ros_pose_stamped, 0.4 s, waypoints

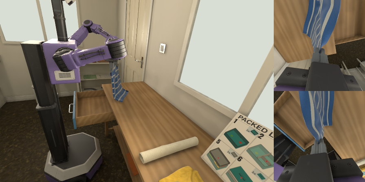R 370 -37 1066, 1 1 -100, 90 -44 0, 4. L 445 119 1065, 1 0 -100, -90 44 -1, 6. Base. Camera 138 -1013 1357, 40 81 -43, 91 -40 9
right_pose: {position: {x: 0.3700, y: -0.0366, z: 1.0656}, orientation: {x: -0.850, y: -0.527, z: -0.005, w: 0.000}}
right_gripper: {position: 0.0038}
left_pose: {position: {x: 0.4453, y: 0.1190, z: 1.0646}, orientation: {x: -0.530, y: 0.848, z: -0.004, w: 0.005}}
left_gripper: {position: 0.0056}
base: {forward: 0.0000, left: 0.0000, turn_left: 0.000}

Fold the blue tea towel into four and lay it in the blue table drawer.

right_pose: {position: {x: 0.3624, y: -0.0530, z: 1.1296}, orientation: {x: -0.739, y: -0.673, z: -0.002, w: -0.002}}
right_gripper: {position: 0.0058}
left_pose: {position: {x: 0.3782, y: 0.1223, z: 1.1283}, orientation: {x: -0.675, y: 0.738, z: 0.001, w: -0.001}}
left_gripper: {position: 0.0043}
